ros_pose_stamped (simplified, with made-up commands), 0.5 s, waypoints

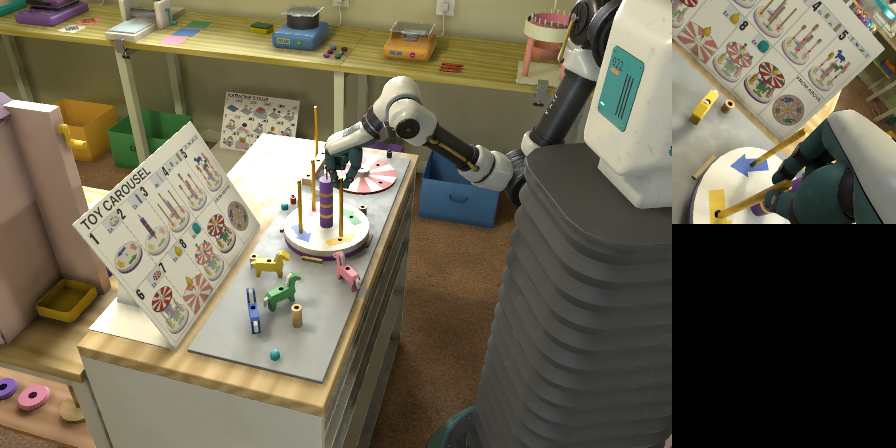R 461 -276 993, 6 -4 -100, 97 -24 6, 0, tips 15 37 125, 16 57 127, 6 44 68, -10 42 60, -21 40 54. Base. Camera 607 792 1652, -10 -81 -58, -99 12 0
pose: {position: {x: 0.4612, y: -0.2764, z: 0.9934}, orientation: {x: 0.788, y: 0.615, z: 0.010, w: 0.032}}
gripper: {position: 0.0000}
thumb: {thumb_x: 0.0153, thumb_y: 0.0370, thumb_z: 0.1251}
index: {index_x: 0.0158, index_y: 0.0565, index_z: 0.1268}
middle: {middle_x: 0.0062, middle_y: 0.0444, middle_z: 0.0677}
ring: {ring_x: -0.0101, ring_y: 0.0418, ring_z: 0.0596}
little: {little_x: -0.0214, little_y: 0.0405, little_z: 0.0542}
base: {forward: 0.0000, left: 0.0000, turn_left: 0.000}

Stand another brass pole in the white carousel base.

pose: {position: {x: 0.4639, y: -0.2758, z: 0.9907}, orientation: {x: 0.788, y: 0.615, z: 0.007, w: 0.033}}
thumb: {thumb_x: 0.0159, thumb_y: 0.0441, thumb_z: 0.1231}
index: {index_x: 0.0169, index_y: 0.0491, index_z: 0.1244}
middle: {middle_x: 0.0062, middle_y: 0.0444, middle_z: 0.0678}
ring: {ring_x: -0.0101, ring_y: 0.0417, ring_z: 0.0606}
little: {little_x: -0.0209, little_y: 0.0405, little_z: 0.0544}
base: {forward: 0.0000, left: -0.0001, turn_left: 0.000}
